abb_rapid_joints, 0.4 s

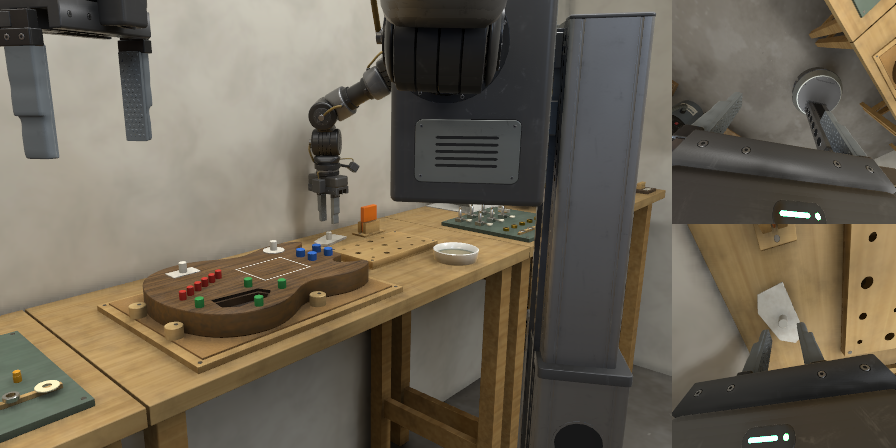R joints 90 71 -121 72 -61 8 35, 422 -663 70, -1 -2 -100, -85 53 0, 36. L joints 3 132 5 131 -64 36 140, 322 460 403, 0 0 -100, 0 -100 0, 110. Torso joints 834. Base. Camera 33 863 443, 23 -94 -24, -97 -23 -1
T_ROB_R: MoveAbsJ [90.0,70.7,-121.2,71.6,-60.7,8.4,35.1], vmax, fine, tool0;
T_ROB_R: g_MoveTo 36.3;
T_ROB_L: MoveAbsJ [2.8,132.2,5.3,130.8,-64.5,35.8,140.1], vmax, fine, tool0;
T_ROB_L: g_MoveTo 110.0;
Set_torso [834.5];
Set_base [0.0,0.0,0.0];

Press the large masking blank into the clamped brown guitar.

T_ROB_R: MoveAbsJ [88.5,70.7,-121.0,70.6,-58.6,9.6,34.8], vmax, fine, tool0;
